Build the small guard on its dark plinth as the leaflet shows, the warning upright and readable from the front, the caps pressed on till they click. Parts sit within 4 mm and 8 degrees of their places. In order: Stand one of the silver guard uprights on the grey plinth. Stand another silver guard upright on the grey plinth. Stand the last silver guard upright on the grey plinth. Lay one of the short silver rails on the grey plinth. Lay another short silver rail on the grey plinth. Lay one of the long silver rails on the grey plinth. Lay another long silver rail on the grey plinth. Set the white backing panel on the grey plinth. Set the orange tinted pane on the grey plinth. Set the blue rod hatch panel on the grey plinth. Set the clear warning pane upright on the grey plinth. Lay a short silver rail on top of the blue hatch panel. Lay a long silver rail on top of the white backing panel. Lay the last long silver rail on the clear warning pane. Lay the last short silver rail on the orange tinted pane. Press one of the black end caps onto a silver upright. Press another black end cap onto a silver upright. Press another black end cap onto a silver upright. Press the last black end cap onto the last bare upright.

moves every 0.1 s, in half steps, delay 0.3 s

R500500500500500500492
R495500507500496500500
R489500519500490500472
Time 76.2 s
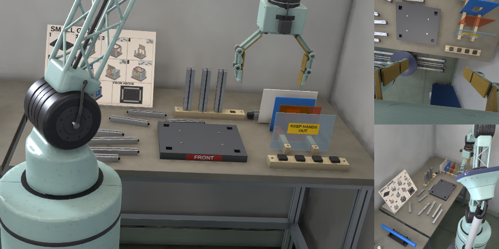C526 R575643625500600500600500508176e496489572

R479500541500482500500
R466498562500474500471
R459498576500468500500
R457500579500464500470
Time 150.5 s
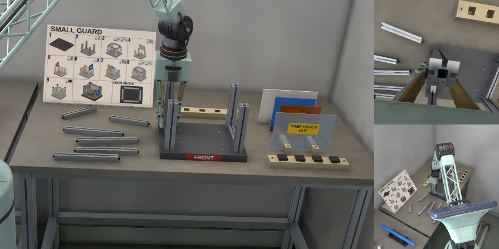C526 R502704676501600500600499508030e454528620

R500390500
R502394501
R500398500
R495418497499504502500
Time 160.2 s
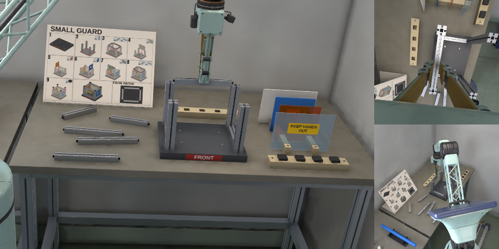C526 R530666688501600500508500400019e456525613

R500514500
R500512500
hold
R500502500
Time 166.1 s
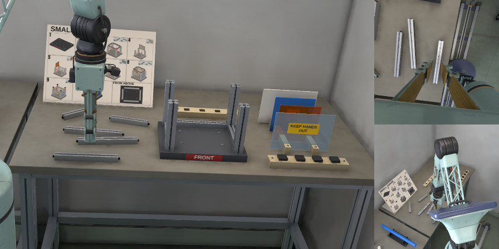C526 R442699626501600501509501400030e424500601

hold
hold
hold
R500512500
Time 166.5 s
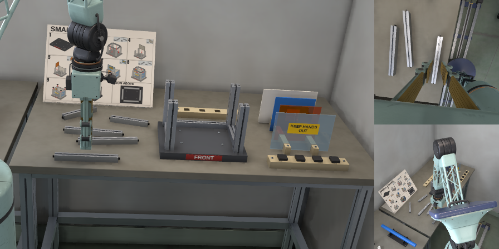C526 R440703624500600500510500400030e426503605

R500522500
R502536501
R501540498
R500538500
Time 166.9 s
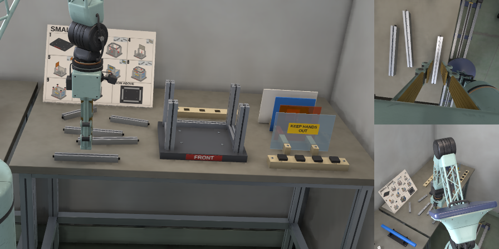C526 R440704624500600500510500400030e427504605

R498528499
R500518500
R500510500
R500504500
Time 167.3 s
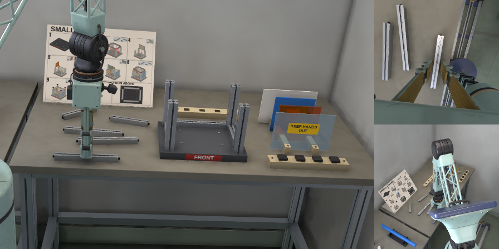C526 R440712624500600499510499400030e432510613

hold
hold
R500500500500502500470
hold
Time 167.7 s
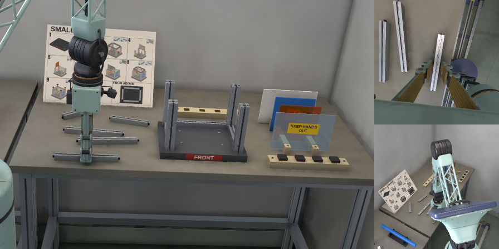C526 R440715624500600500510500400030e434513615

R500500500500500500500
hold
hold
hold
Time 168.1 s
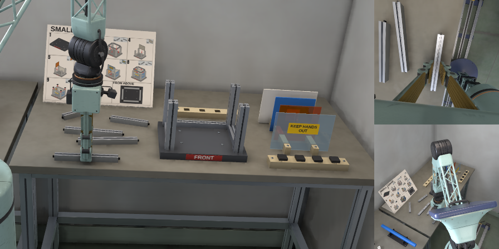C526 R440715624500600500509500400020e434513615

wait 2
R502484501
R506462502
R519436504
R538418509
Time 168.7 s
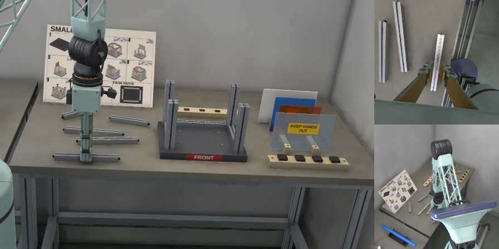C526 R440714624500600500509500400019e434513615

R552410512
R560410512
R564412513
R564412513
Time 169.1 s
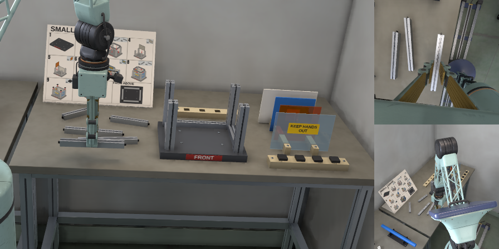C526 R446699626500600500509500400019e428503603

R566412514
R567416515
R576426517
R586438521500500497500
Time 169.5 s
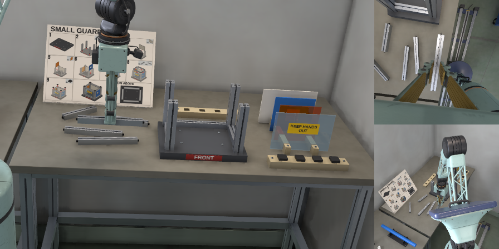C526 R459680629499600500509500400019e423493586

R597454522
R603470523499502494500
R608484524
R608492524
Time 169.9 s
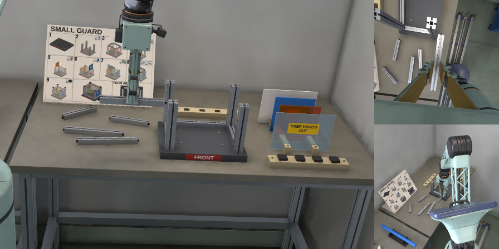C526 R476664633499600500509500400019e423490578

R609496525
R609496525
R609496525502500494500
R608498524
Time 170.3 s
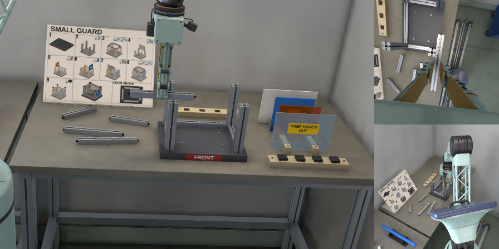C526 R499661638499600499508500400019e433494581

R599498523500500493500
R585500518
R561510514
R539520508502500494500
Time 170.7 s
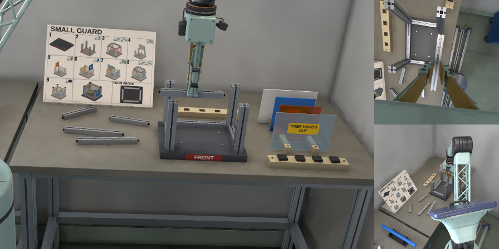C526 R522659643500600499509500400019e446502585

R518522505
R506516502
R500508500
hold
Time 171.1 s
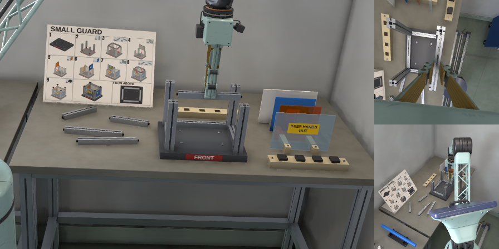C526 R533662646502600499508499400019e455509588

R499500502
hold
hold
hold
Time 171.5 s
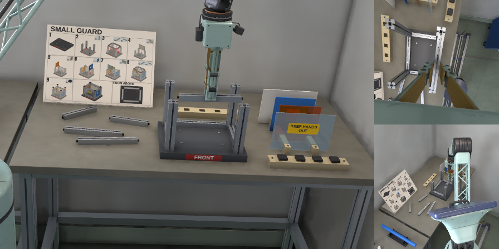C526 R534663646503600500508500400019e455509589

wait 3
R500504500
R500506500
R500508500
R500508500
R500506500
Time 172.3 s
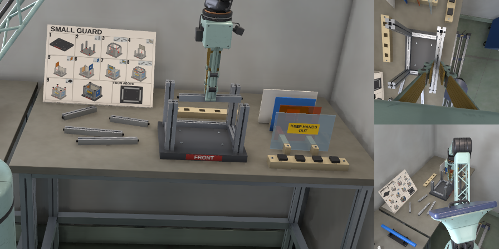C526 R534664646503600500508499400019e455509589

R497504500
R497502500
R497502500
R500504500500500503500
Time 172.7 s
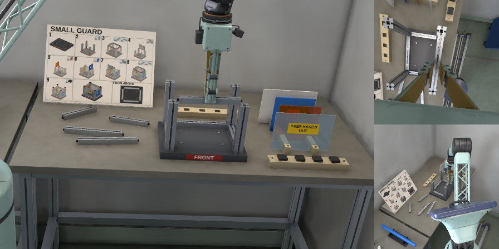C526 R534666646503600500508499400019e456510590

R500506500
R503508500499500504500
R503508500499500504500
R503512500
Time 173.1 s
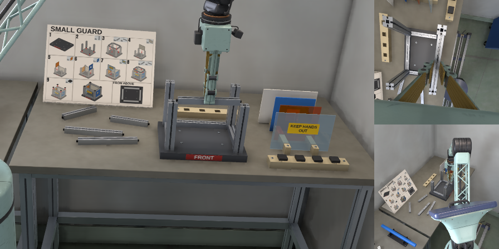C526 R533666646503600500508500400019e456510590

R500516500
R500516500
R500512500
R500506500
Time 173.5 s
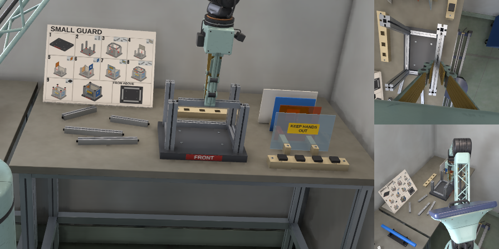C526 R534668646500600499508499400019e459512591

hold
R500500500
hold
R500502500
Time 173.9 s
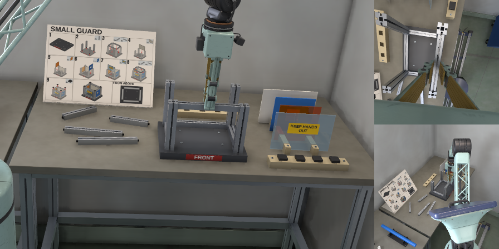C526 R534671646500600500508500400019e459513591

R500516500
R500536500
R500562500
R500578500
R500586500
R500588500
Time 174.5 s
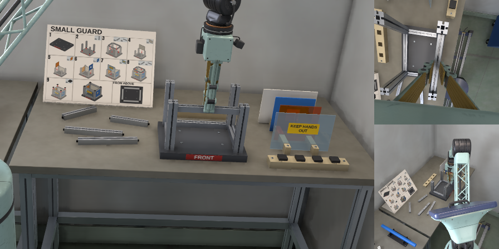C526 R534675646500600499508499400019e461515593

R500584500
R500576500
R498556499
R500538500
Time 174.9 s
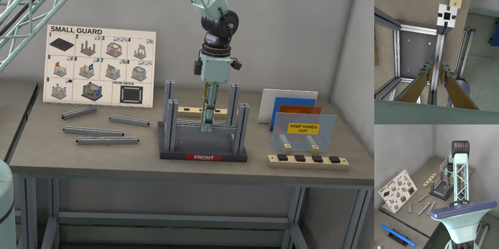C526 R534693646499600499508499400019e469524598

R500524500
R500514500
R498506499
hold
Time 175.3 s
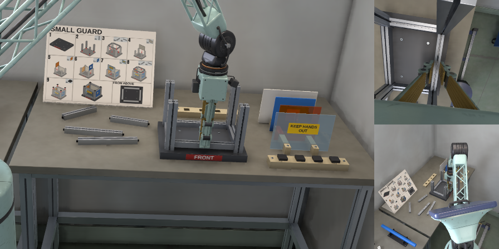C526 R534707646500600499508499400019e474531602

hold
R500504500500500500511
hold
hold
hold
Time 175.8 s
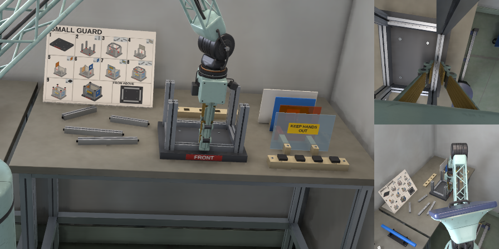C526 R534708646500600500508500400019e474532602

hold
hold
hold
hold
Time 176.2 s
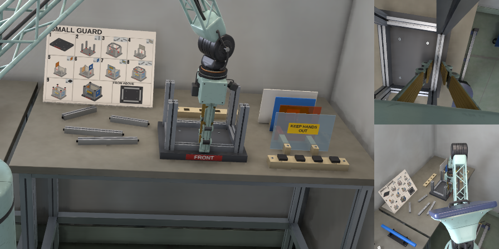C526 R534709646500600500508500400030e475532603

R500482500
R500460500
R500428500
R500404500
R500390500
R500388500
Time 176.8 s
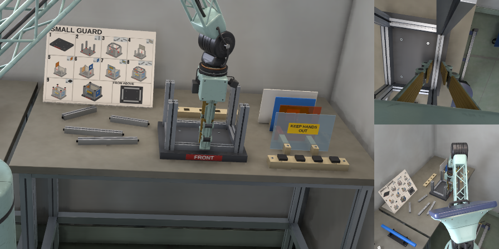C526 R534705646500600500508500400030e473529601

R500394500
R500400500
R500420500
R502442501
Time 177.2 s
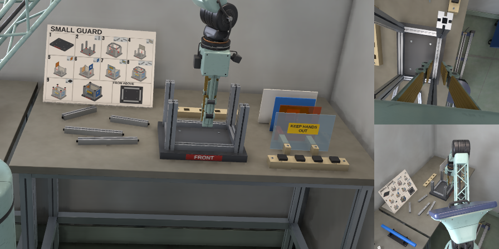C526 R534685646501600500508500400030e463517594

R502466501
R502482501
hold
R500498500
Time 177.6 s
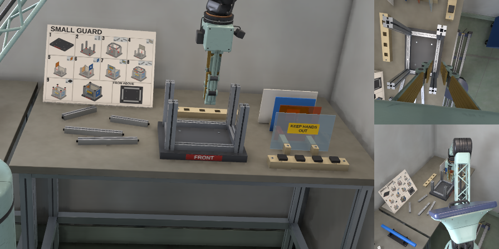C526 R534664646501600500508500400030e456510589

hold
hold
B500499500
B500494500
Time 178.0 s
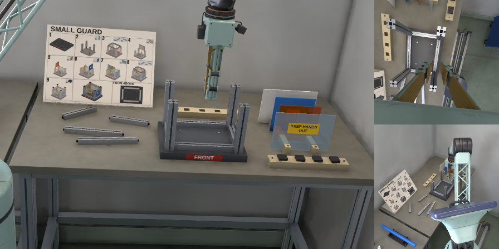C526 R534662646500600500508500400030e456510589

B500484500
B500472500
B500461500
B500453500
B499447501
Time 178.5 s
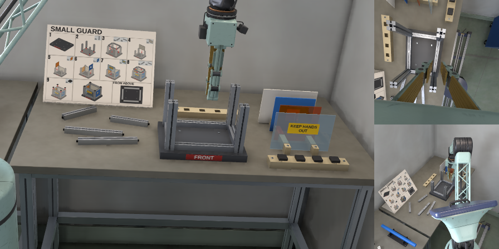C526 R536662646500600500508500400030e459509589

B499441501
B500438500
B500438500
B500440500
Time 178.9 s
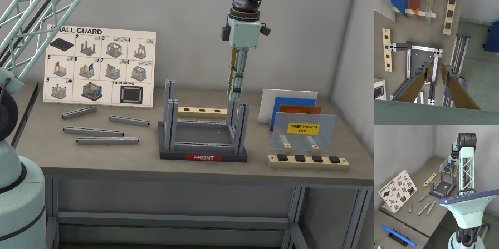C526 R555662648500600500508500400030e478509590

B500445500
B500450501
B499458501
B499467500
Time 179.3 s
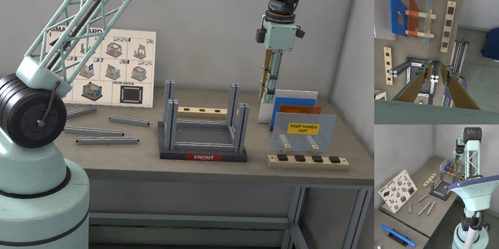C526 R582662650500600500508500400030e505510593

B500478500
B500490500
hold
hold
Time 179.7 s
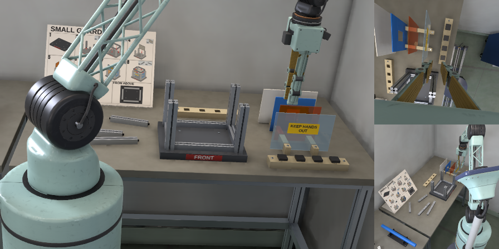C526 R601662652500600500509500400030e524510595

hold
hold
hold
R502500514
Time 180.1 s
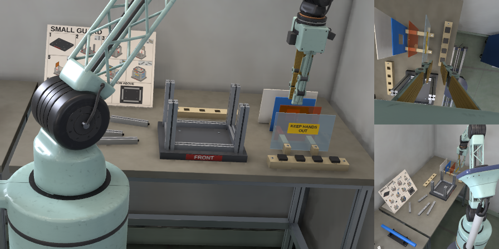C526 R603662652500600500509500400030e526510595

R506498533
R511498561
R515498584
R519502599
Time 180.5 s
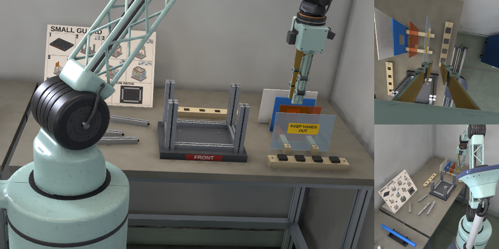C526 R604662654500600500508500400030e526510595

R519504601
R521508603
R519510601
R521514603
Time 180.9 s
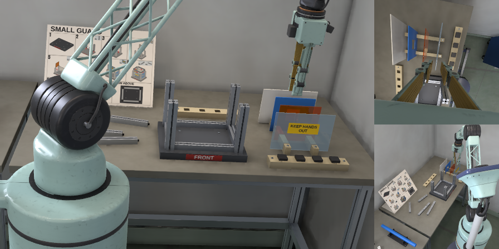C526 R607661672499600499508499400030e529517605

R519518601
R519522601
R519524599
R518524586
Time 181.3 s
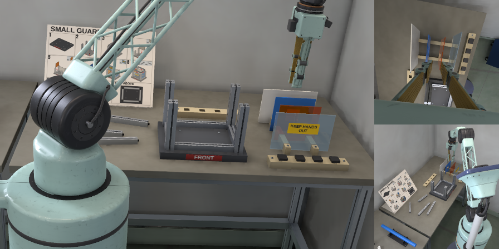C526 R611663694499600498508498400030e533530619

R515524569
R510528548
R507532529
R504526512
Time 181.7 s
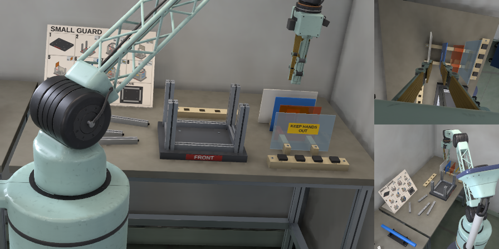C526 R614668714499600498508498400030e538546632

R500514503
R500506500
hold
hold
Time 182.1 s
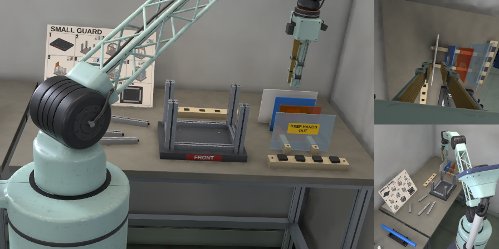C526 R615674719499600499509499400030e540554637

hold
hold
hold
hold
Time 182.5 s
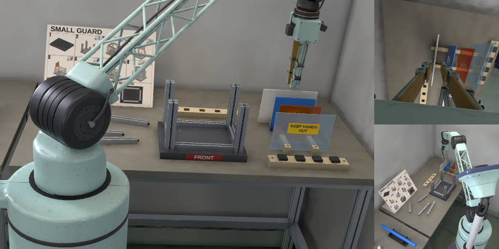C526 R615674719500600500509500400030e539553637

R498500499
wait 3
R499508509500500500494
R499518516
R499534516
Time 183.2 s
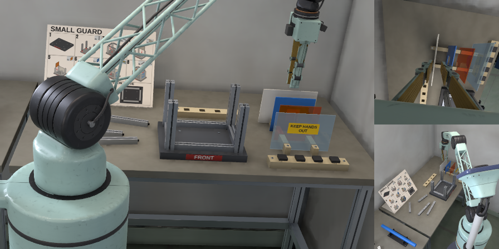C526 R615674719500600500509500400030e539553637

R499544509
R498550503
R497552500
R500544500
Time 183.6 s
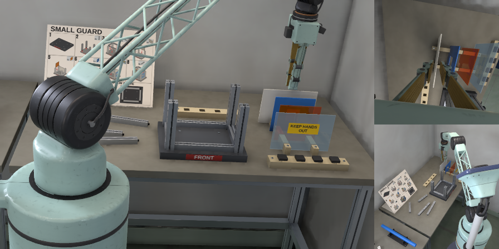C526 R615678722500600499509499400024e540556639

R500534500
R500522500
R500514500
hold
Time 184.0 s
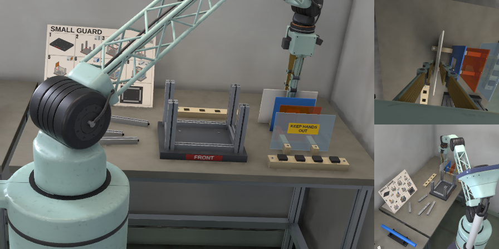C526 R615688722500600499509499400024e541561641

hold
R500500500
R500500500500500500476
hold
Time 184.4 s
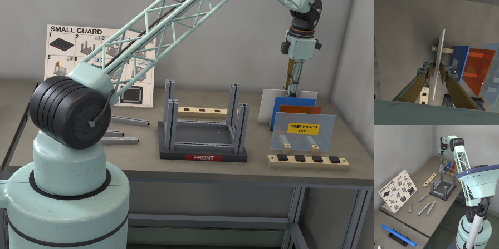C526 R615692722500600500509500400024e542562641

hold
hold
hold
hold
hold
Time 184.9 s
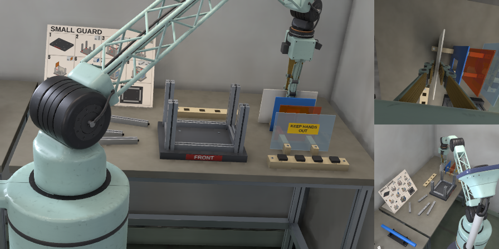C526 R615692722500600500509500400010e542562641

hold
R500490500
R500478500
R500466500
R498458499
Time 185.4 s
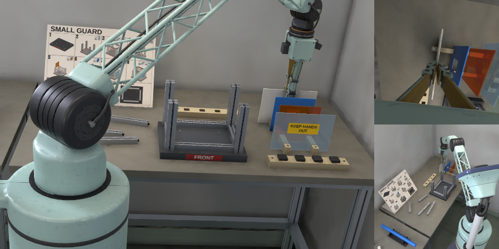C526 R615692722500600500509500400003e542562641

R487444494
R475432487
R453430477
R436432470
